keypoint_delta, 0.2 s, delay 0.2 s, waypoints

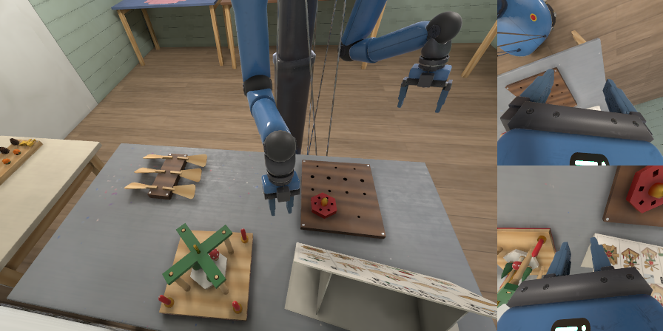R 47 607 349, 2 98 -19, 99 1 12, 39. L 522 488 645, 9 98 -17, 78 -18 -60, 94. Base. Camera 721, -6 76 65, 100 8 0

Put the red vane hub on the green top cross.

R588514530501501511501501512 L500501500 B500500500
